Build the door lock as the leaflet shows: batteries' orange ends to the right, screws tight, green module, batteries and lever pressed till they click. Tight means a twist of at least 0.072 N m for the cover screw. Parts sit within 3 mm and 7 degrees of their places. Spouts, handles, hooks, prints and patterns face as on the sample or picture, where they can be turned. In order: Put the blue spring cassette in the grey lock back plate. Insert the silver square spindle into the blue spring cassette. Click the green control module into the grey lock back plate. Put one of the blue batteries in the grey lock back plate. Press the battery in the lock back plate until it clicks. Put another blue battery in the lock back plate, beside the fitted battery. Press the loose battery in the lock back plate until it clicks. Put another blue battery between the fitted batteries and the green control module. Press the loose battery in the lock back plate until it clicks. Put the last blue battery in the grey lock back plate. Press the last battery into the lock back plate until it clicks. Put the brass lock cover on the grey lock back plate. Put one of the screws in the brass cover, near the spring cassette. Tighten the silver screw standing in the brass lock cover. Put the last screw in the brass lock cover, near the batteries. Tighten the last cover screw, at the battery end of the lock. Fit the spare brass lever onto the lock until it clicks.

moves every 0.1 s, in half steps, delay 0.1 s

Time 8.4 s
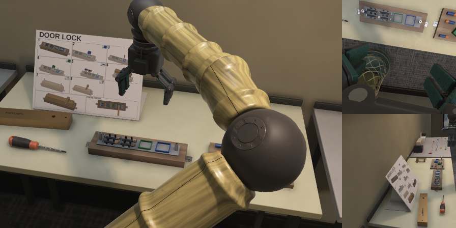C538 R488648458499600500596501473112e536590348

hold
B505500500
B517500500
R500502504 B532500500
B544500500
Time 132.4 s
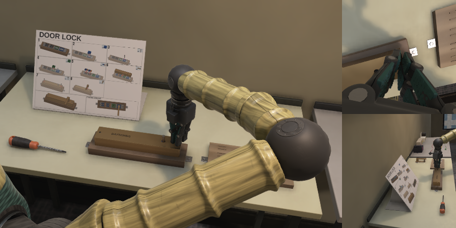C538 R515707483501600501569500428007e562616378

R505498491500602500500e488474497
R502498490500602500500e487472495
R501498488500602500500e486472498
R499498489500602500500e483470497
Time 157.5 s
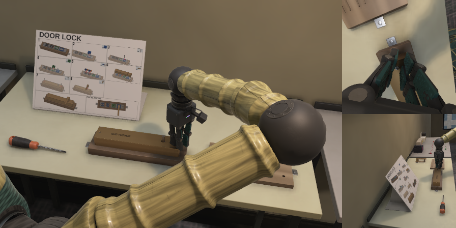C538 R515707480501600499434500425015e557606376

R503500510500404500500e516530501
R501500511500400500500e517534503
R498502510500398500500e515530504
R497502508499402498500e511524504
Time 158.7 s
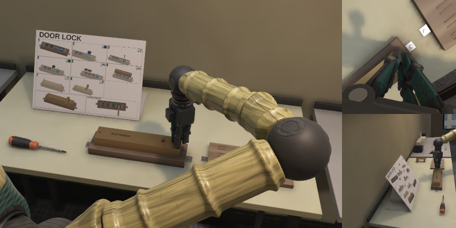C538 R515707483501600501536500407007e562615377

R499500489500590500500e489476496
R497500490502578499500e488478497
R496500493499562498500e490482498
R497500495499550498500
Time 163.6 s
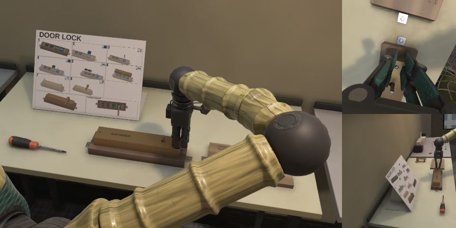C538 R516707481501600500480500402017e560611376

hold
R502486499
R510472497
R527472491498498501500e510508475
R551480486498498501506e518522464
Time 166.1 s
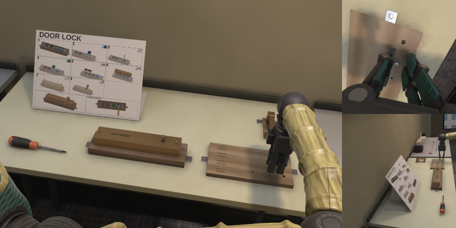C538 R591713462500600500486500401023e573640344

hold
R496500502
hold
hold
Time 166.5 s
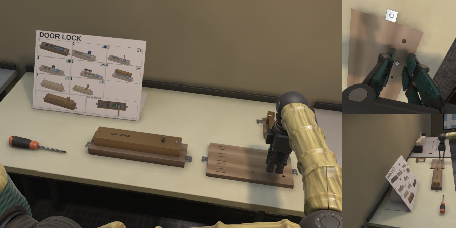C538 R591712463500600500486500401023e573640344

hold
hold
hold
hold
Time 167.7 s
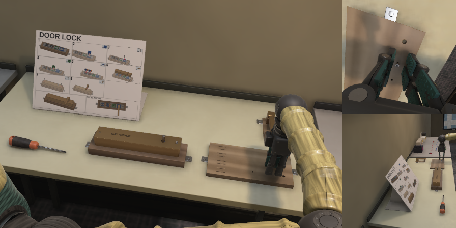C538 R591716463500600500486500401023e573640345

R499510498
R499506498
hold
hold
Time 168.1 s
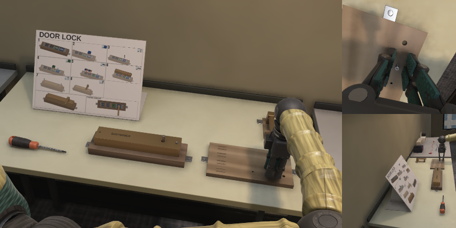C538 R591718462500600500486500401023e573641345

R496496502500500500476
hold
hold
hold
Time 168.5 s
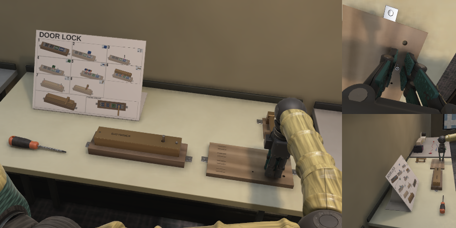C538 R591718463500600500486500401008e573641345

hold
hold
hold
hold
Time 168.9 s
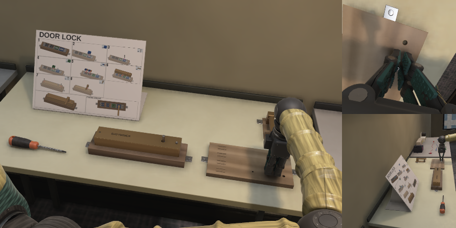C538 R591718463500600500486500401008e573641345

hold
hold
R500500500
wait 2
R499484498
R497470499e500502496
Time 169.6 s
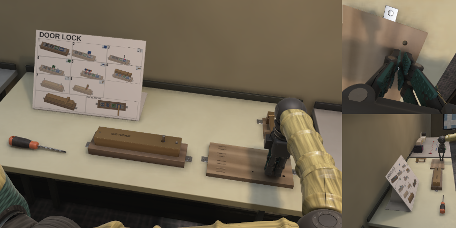C538 R591718463500600500486500401008e573641345

R489466501
R478472504
R453474509
R427474516
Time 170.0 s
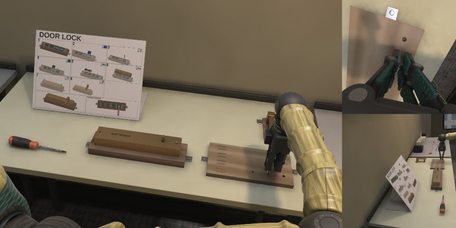C538 R589712463500600500486500401007e573640344

R407474519e495476512
R394472521e495476516
R389472523e493470521
R391474522e490464525
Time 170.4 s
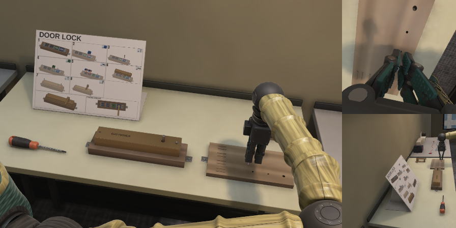C538 R571707466501600500486500401007e572634347

R392474522e487462529
R394476521e486462531
R397476522e484458535
R401478520e480454541
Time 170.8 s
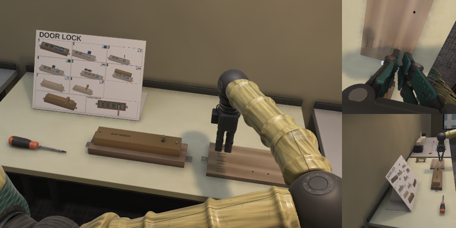C538 R546701471501600500486500401007e568625355

R397476521e476452543
R392472522e473450549
R391472522e470450553
R392474522e466450554
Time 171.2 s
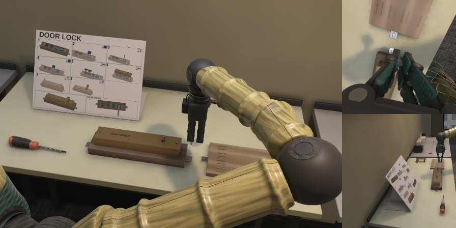C538 R524695475501600499486500401007e563613365

R394474521501500502500e464450553
R392474521e460450555
R392474522e457452557
R393474523e452454557
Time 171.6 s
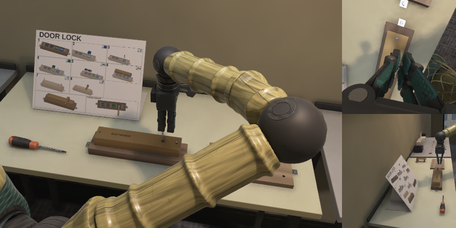C538 R500690480501600500486500401007e554602377

R395478522e450456558
R397482522e449460559
R399488521e449466559
R401498522e447470560
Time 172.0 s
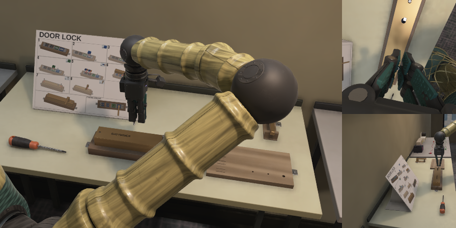C538 R478685484501600500486500401007e543591390

R408512521e449478560
R418526518e454486560
R435542514e465496555
R458550510e475504545
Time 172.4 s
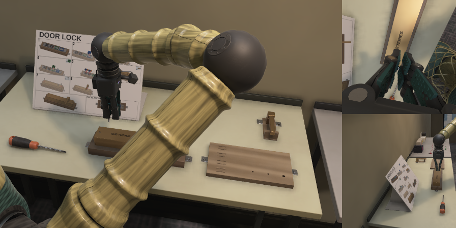C538 R458688488501600499486499401007e531586404

R478546506e486508531
R491534504e496508520
R496524502e500508513
R498516501e499504507
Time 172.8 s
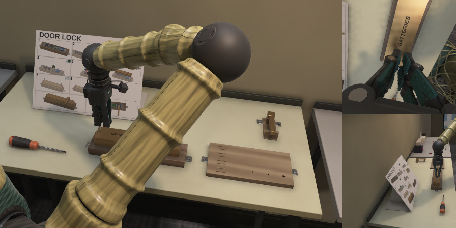C538 R451697490500600499486499401007e527587412

R498508501e499502503
hold
hold
hold
R497500504
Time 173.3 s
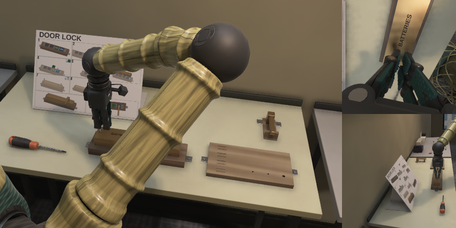C538 R451699490500600500486500401007e527588413

R496502506
R496504506
R497506504
R498508501
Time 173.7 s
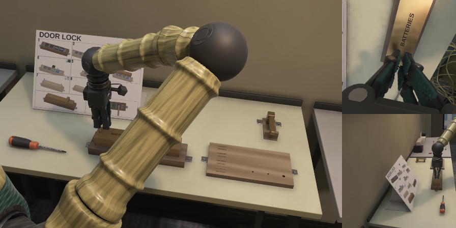C538 R451700491500600499486500401007e526588414

R500510500
R500512500
R500510500
R500510500
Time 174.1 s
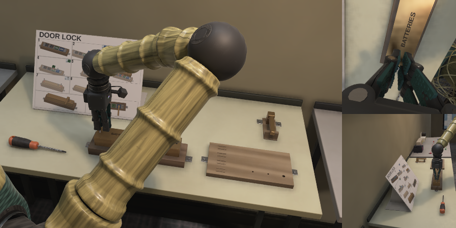C538 R451703491500600499486499401007e525588415

R500510500
R500510500e504506505
R498510501e504506505
R500510500e502504504
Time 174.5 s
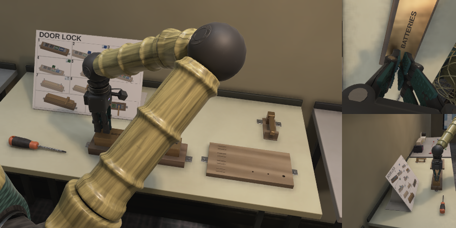C538 R451705491500600500486500401007e526589416

R499510498e500504504
R497508499
R500508500
R500500500
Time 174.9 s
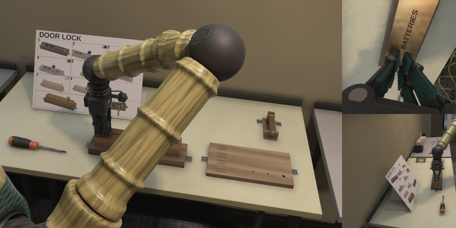C538 R451707491500600500486500401008e526590418

hold
hold
hold
hold
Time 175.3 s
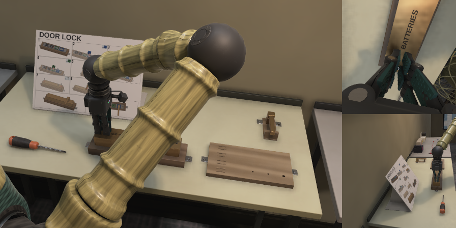C538 R451707491500600500486500401008e526590417

hold
R500500500502500499510
R500500500502500499508
hold
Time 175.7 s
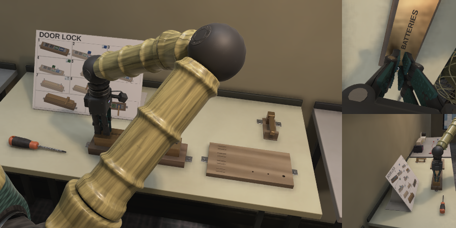C538 R451706491500600500486500401013e526590417

hold
R498498501499494498500
R499498503499468498500
R498498505501436497500e518526509
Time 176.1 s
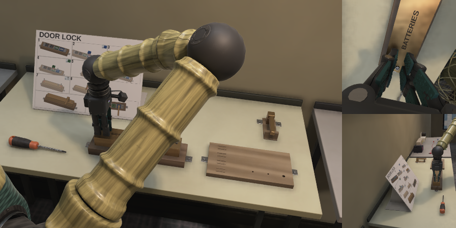C538 R451706491501600500491500400016e525590417

R497500508501414497500e528540511
R496500511499400498500e530544512
R494500510499396498500e532544511
R493500508500394500500e528544511
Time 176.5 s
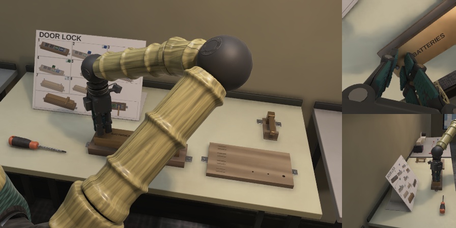C538 R450706493501600501556500417016e531597420

R491500504500394500500e525542510
R489500505500394500500e521540512
R488500503499394498500e520538513
R488500499499394498500e517538512
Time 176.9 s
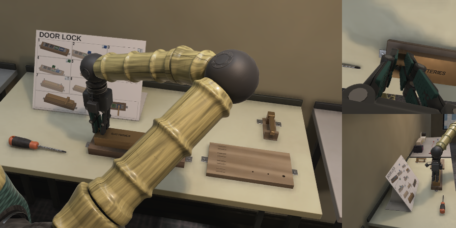C538 R448706494500600502599501483016e536606422

R489500496498394501500e516538510
R491500495498394501500e515534508
R491500495500394500500e512530507
R492500493500394500500e512532507
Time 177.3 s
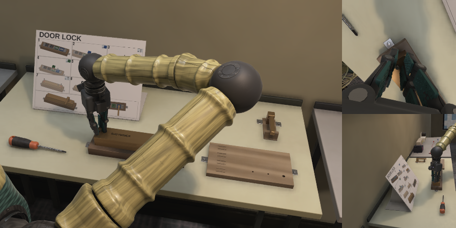C538 R446706494498600501580501560016e540614424

R493500490500396500500e512536507
R496500491500396500500e513532505
R498502492500398500500e511528504
R500500491499398498500e511526504
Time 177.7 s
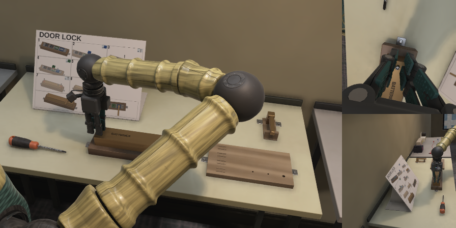C538 R445706492498600500512500599016e543621425

R501500488499398498500e510526502
R502500490500398500500e510528502
R505500493500400500500e511526499
R508500494499400498500e511522499
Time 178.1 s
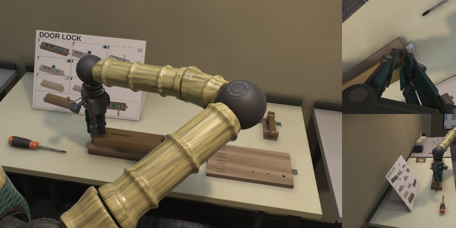C538 R446706490499600499439500579016e545627426

R506500495499398498500e511522499
R506500495498398501500e509524500
R507502496498406501500e512522497
R509500500500416500484e508518498
